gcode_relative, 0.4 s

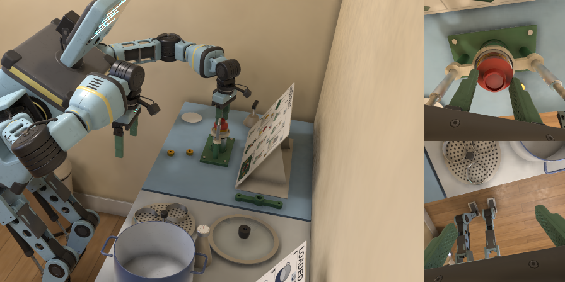R 385 -226 329, 0 0 -100, 0 -100 0, 110. L 581 316 149, -1 0 -100, -33 -95 1, 44. Base. Camera 791 -1416 1132, -12 84 -53, 98 19 9

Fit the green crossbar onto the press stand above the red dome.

T2 G91 G1 X0.1 Y0.3 Z65.2
